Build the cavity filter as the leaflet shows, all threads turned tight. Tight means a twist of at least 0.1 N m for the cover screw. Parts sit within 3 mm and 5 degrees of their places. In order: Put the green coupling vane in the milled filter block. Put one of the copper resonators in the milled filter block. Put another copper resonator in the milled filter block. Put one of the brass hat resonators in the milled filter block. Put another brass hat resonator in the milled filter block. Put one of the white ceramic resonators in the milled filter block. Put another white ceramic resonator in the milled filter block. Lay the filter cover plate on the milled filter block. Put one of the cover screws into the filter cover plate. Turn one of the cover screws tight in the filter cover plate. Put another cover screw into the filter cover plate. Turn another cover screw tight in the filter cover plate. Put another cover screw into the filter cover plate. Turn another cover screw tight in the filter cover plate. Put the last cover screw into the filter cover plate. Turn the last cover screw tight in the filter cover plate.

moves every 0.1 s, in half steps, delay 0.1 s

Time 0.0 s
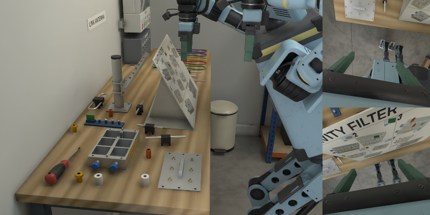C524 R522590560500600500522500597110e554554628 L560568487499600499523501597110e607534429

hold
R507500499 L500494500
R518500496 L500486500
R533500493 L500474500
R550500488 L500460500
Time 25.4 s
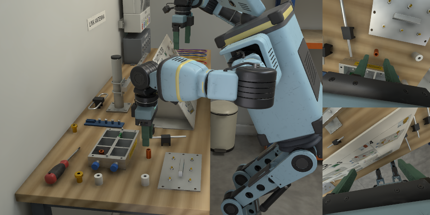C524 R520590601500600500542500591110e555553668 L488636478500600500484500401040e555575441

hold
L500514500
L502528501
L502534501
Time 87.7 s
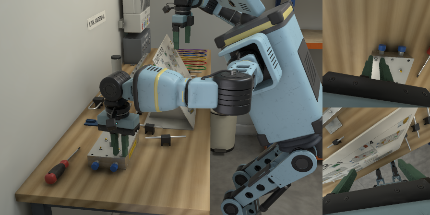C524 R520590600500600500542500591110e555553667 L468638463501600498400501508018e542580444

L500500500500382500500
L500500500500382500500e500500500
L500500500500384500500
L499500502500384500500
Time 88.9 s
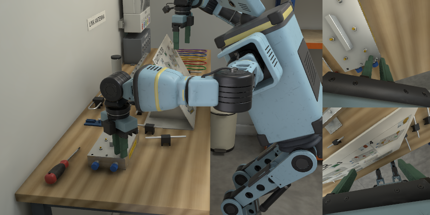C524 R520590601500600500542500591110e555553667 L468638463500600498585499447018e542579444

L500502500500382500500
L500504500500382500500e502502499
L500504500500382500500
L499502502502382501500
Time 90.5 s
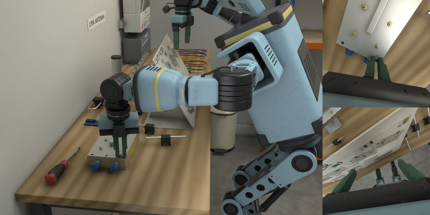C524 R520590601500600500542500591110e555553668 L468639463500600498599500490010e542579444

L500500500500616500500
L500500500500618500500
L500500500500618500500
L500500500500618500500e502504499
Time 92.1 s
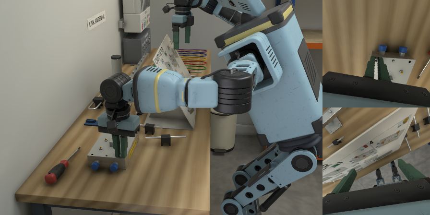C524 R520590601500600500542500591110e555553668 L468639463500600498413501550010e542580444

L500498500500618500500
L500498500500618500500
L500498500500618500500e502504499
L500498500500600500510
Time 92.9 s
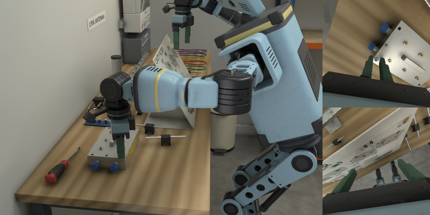C524 R520590601500600500542500591110e555553667 L468639463500600498458502591018e542580444

L500498500500382500500
L500498500500382500500e502502499
L500500500500382500500
L498502499500382500500
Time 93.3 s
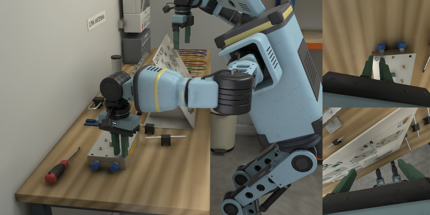C524 R520590601500600500542500591110e555553667 L468638463500600498403501524018e542580444

L500502500500382500500
L500500500500382500500
L502500501500382500500e502504499
L500500500500382500500
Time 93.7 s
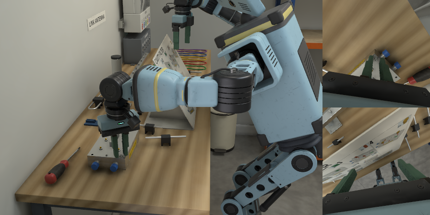C524 R520590601500600500542500591110e555553668 L468638463500600498420499439018e542580444

L500500500500382500500
L500500500500382500500
L500498500500382500500
L500500500500382500500e500502500
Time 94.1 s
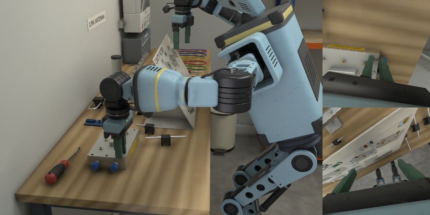C524 R520590601500600500542500591110e555553668 L468638463500600498497499400018e542579444

L500500500500382500500
L499500502500382500500
L500500500500380500500
L500500500500380500500e500500500
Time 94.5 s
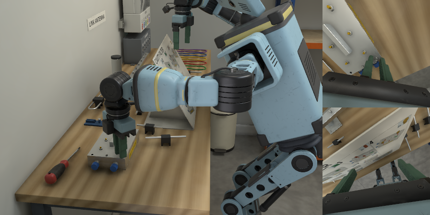C524 R520590601500600500542500591110e555553667 L468638463500600498576499435018e542578444

L500502500500382500500
L500504500500384500500
L500504500500382500500e500500500
L500504500500382500500
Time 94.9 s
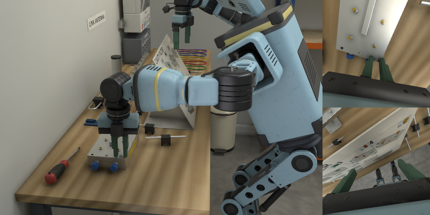C524 R520590601500600500542500591110e555553667 L468639463500600498598501518018e542578444

L500502500500382500500
L500500500500392500483
L500500500502432501500e498506499
L500500500502474501500
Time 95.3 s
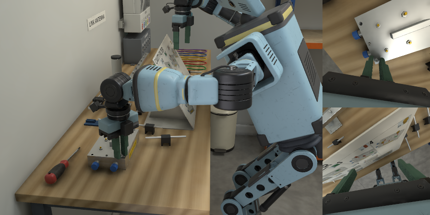C524 R520590601500600500542500591110e555553667 L468639463500600498561502579010e542578444

hold
hold
hold
L500500500500550500500
L500500500500600500500
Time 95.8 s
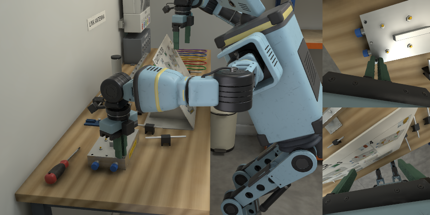C524 R520590601500600500542500591110e555553667 L468639463500600499563501577009e542578444

L500500500498616499500
L500500500498616499500
L500500500500618500500
L500500500500618500500e502504499
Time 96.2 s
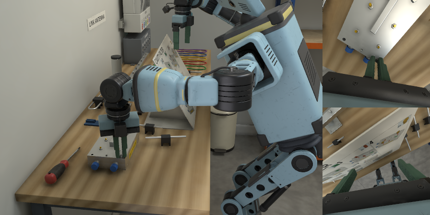C524 R520590601500600500542500591110e555553667 L468639463500600498600500501009e542578444

L500500500500616500500
L500500500500618500500
L500500500500618500500e502504499
L500500500500618500500
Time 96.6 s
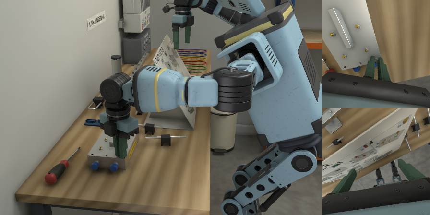C524 R520590601500600500542500591110e555553667 L468639463500600498564498423009e542579444

L500500500500618500500
L500500500500618500500
L500500500500616500500e502506499
L500500500500616500500
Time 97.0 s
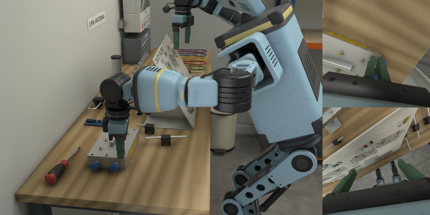C524 R520590601500600500542500591110e555553668 L468639463500600498480498402009e542579444

L500500500502620501500
L500500500502618501500
L500500500500616500500
L500500500500618500500e498508499
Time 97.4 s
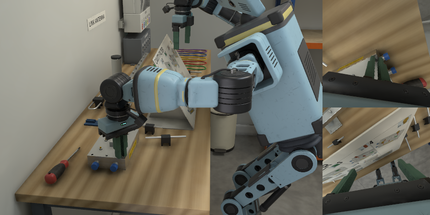C524 R520590601500600500542500591110e555553667 L468639463500600499411500454009e542579444

L500500500500620500500
L500500500500620500500
L500500500499616502500
L500500500499616502500
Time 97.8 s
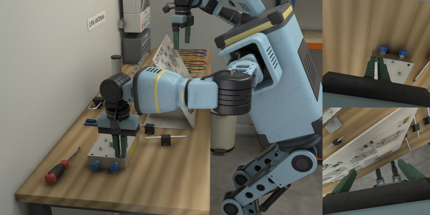C524 R520590601500600500542500591110e555553667 L468639463500600498408501540009e542580444

L500500500500618500500
L500500500500618500500e498508499
L500500500500618500500
L500500500500602500510
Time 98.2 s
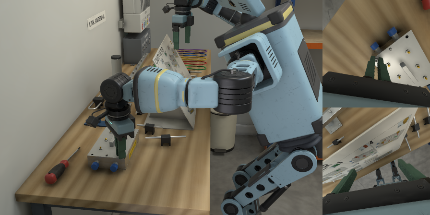C524 R520590601500600500542500591110e555553668 L468639463500600499473501596009e542580444

L500498500500520500509
L500496500500430500500
L500496500500390500500
L500498500500382500500e500502500
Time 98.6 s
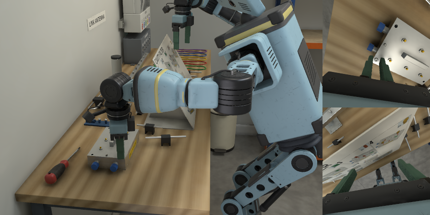C524 R520590601500600500542500591110e555553668 L468639463500600498468501595018e542580444

L500498500500382500500
L500498500500382500500
L500500500500382500500
L500500500500382500500e502504499
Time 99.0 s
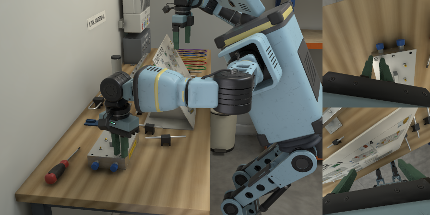C524 R520590601500600500542500591110e555553667 L468638463500600498406501535018e542579444

L500500500502384501500
L500500500502384501500
L501500498501382498500
L500500500500382500500
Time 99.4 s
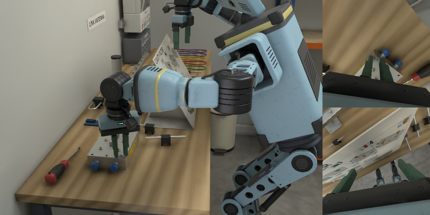C524 R520590600500600500542500591110e555553667 L468638463500600499414499449018e542579444

L499502502500384500500e502504499
L500500500500382500500
L500500500500382500500
L500500500500382500500
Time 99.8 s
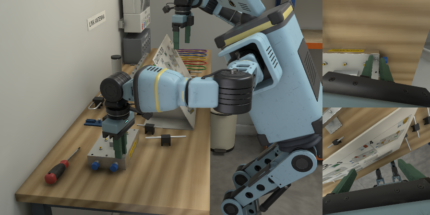C524 R520590601500600500542500591110e555553667 L468638463500600498486498401018e542579444

L500500500500384500500
L500500500500382500500e500502500
L500500500500382500500
L499500502502382501500
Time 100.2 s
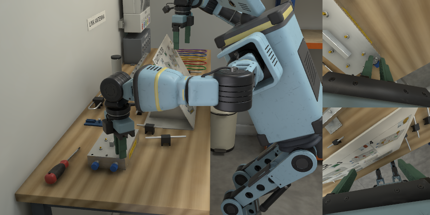C524 R520590601500600500542500591110e555553667 L468639463500600498568499427018e542579444

L500502500502382501500
L500504500501382498500e498506499
L500504500501384498500
L500504500500382500500
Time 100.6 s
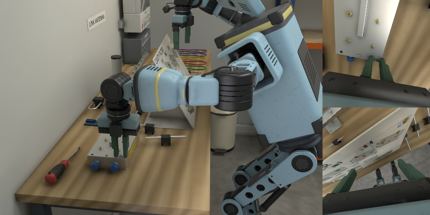C524 R520590600500600500542500591110e555553667 L468639463500600499598500518018e542579444

L502504501500382500500
L500500500500390500482
L500500500500432500500
L500500500500478500500
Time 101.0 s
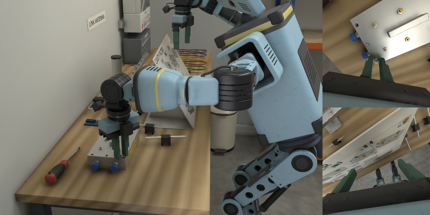C524 R520590601500600500542500591110e555553667 L468639463500600498563502578010e542577444

L500500500
hold
L500500500500500500500
hold
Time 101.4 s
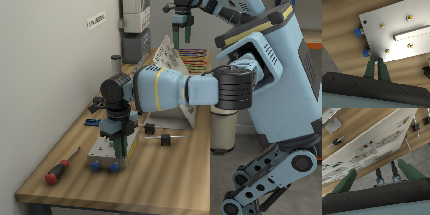C524 R520590601500600500542500591110e555553667 L468639463500600498560502580009e542577444

hold
L500500500500546500500e498508499
L500500500500592500500
L500500500500608500500
L500500500500604500500
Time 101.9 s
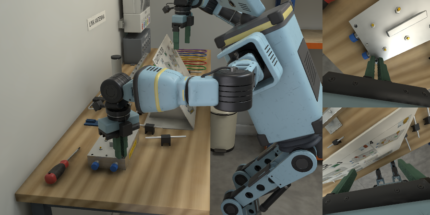C524 R520590601500600500542500591110e555553667 L468639463500600498588501547009e542578444

L500500500500578500500
L500500500500550500500
L500500500500540500500
L500500500500536500500e498508499
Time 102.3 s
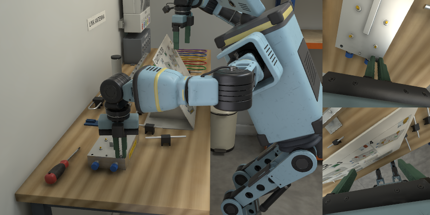C524 R520590601500600500542500591110e555553667 L468639463500600499600500492009e542578444

L500500500500536500500
L500500500500540500500
L500500500500566500500
L500500500499594502500
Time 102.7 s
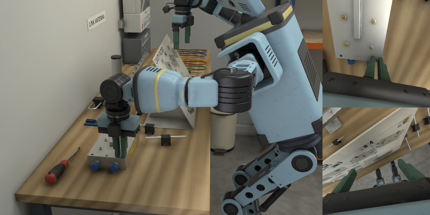C524 R520590601500600500542500591110e555553667 L468639463500600499593499464009e542579444

L500500500499606502500
L500500500500608500500e498508499
L500500500500610500500
L500500500500610500500
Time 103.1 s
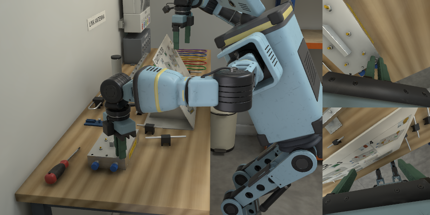C524 R520590601500600500542500591110e555553667 L468639463500600499540499408009e542579444

L500500500500610500500
L500500500500610500500
L500500500500610500500
L500500500500610500500e502506499
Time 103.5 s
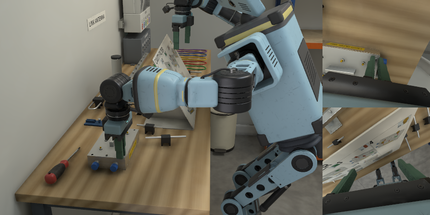C524 R520590601500600500542500591110e555553667 L468639463500600498459499409009e542579444

L500500500500610500500
L500500500500608500500
L500500500500608500500
L500500500500610500500
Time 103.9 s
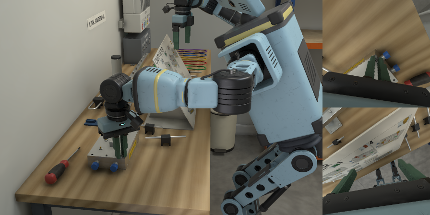C524 R520590601500600500542500591110e555553667 L468639463500600498405500468009e542580444

L500500500500610500500e502506499
L500500500500608500500
L500500500500608500500
L500500500500608500500
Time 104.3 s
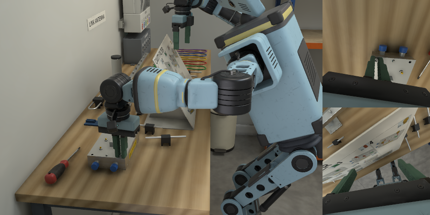C524 R520590601500600500542500591110e555553667 L468640463500600498412501548009e542580444

L500500500500610500500
L500500500500612500500e502504499
L500500500500608500500
L500500500500460500500
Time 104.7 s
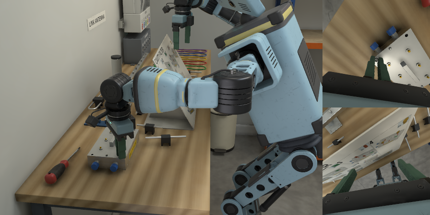C524 R520590601500600500542500591110e555553667 L468640463500600498475502597009e542580444

hold
L500500500500438500500
hold
hold
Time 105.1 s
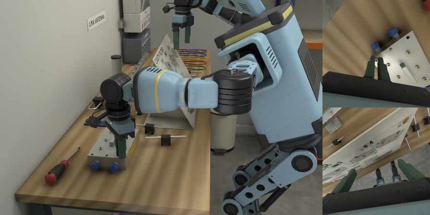C524 R520590601500600500542500591110e555553667 L468639463500600498450502586009e542580444

L500500500500500500510
L500498500500500500509
hold
L500500500500494500500
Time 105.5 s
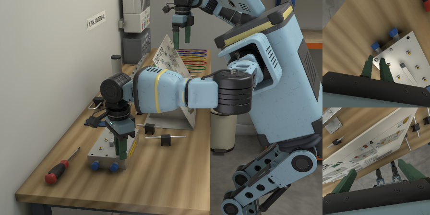C524 R520590601500600500542500591110e555553667 L468639463500600498450502586018e542580444

L500500500500468500500
L500500500500446500500
L500504500500460500500
L500508500500486500500
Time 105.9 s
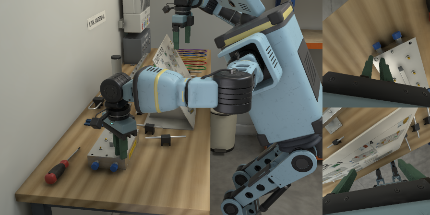C524 R520590601500600500542500591110e555553667 L468639463500600498429502571018e542579444

hold
L500506500500500500482
hold
hold
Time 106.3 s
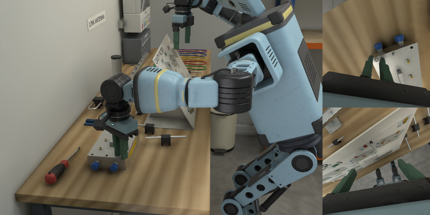C524 R520590601500600500542500591110e555553667 L468640463500600498427501569010e542579444

hold
L500506500500510500500
L500506500500550500500
L498506499500594500500
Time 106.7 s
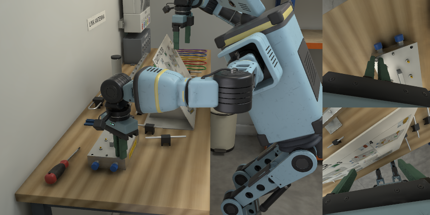C524 R520590601500600500542500591110e555553667 L468640463500600498432501573010e542579444

L498506499500616500500
L498506499500614500500e496506501
L498506499500572500500
L500506500500528500500
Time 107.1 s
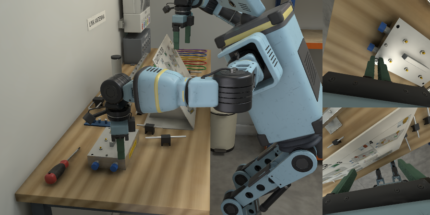C524 R520590601500600500542500591110e555553667 L468640463500600498502502600010e542580444

hold
hold
L500500500500500500500
hold
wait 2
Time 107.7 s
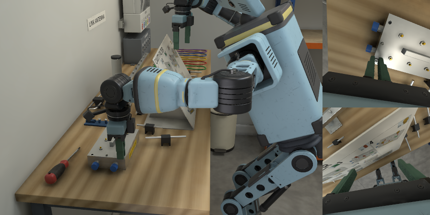C524 R520590601500600500542500591110e555553667 L468640463500600498507502600010e542580444

L500500500500500500510
L500500500500500500509
hold
L500490500500502500500
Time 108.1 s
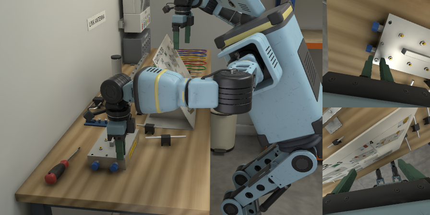C524 R520590601500600500542500591110e555553667 L468640463500600498507502600019e542580444

L499474502
L492458519
L483450543500498500500
L472468567500496500500
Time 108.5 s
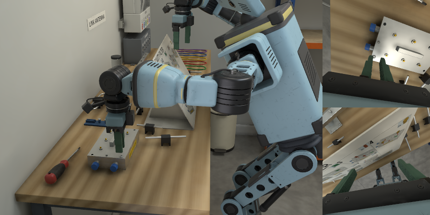C524 R520590600500600500542500591110e555553667 L467632467500600498507502600019e539581445

L464490587500494500504
L459504598501494498500
L459506598501494498500
L459504596500494500500
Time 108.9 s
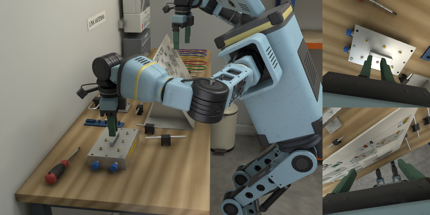C524 R520590601500600500542500591110e555553667 L458631488501600499502501600023e524590452

L461504599499494502500
L460504599502494501500
L459504598502494501500e430528569
L459506598500494500500e435520573
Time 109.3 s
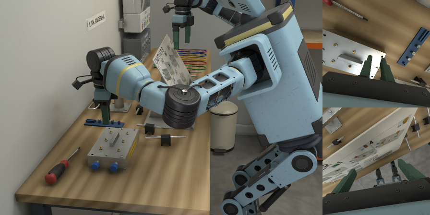C524 R520590601500600500542500591110e555553667 L449632509500600499498501600023e508599466

L460504601500494500500e440512576
L461504597502494501500e447502574
L462504593502494501500e454494572
L471504571e467490557
